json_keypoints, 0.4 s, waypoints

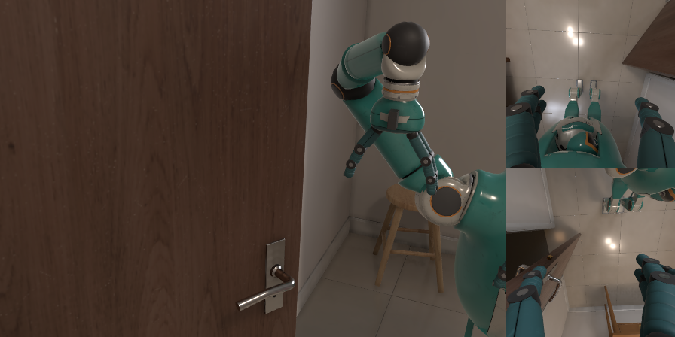R 301 -319 1194, 0 0 -100, 0 100 0, 126, tips 0 -75 146, 12 74 147, -12 74 147. L 370 -42 1078, 0 0 -100, 0 -100 0, 126, tips 0 75 145, 12 -74 147, -12 -74 147. Camera 1222 -170 1573, -84 -38 -38, -42 91 1
{"right": {"points": [301.3, -319.5, 1314.1, 301.4, -392.5, 1194.1, 301.4, -246.4, 1194.1], "thumb": [0.0, -74.9, 145.6], "index": [11.5, 73.6, 146.8], "middle": [-11.5, 73.6, 146.8]}, "left": {"points": [369.5, -41.5, 1197.5, 369.6, -114.6, 1077.5, 369.5, 31.5, 1077.5], "thumb": [0.0, 75.1, 145.4], "index": [11.5, -74.0, 146.6], "middle": [-11.5, -74.0, 146.5]}}

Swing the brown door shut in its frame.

{"right": {"points": [320.2, -332.7, 1313.8, 329.7, -402.2, 1192.1, 329.5, -256.2, 1196.4]}}
